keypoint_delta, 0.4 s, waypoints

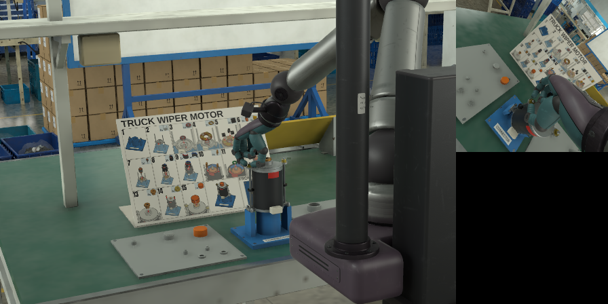R 38 486 1782, 0 100 1, -68 0 73, 6, tips 17 32 106, 18 62 108, 6 44 74, -10 40 66, -22 39 60. Base. Camera 662, -1 24 97, 100 3 0

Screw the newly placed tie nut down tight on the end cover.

R503498502498500513491499485t499500500i500499500m500499500r500500500l500500500 B500499500
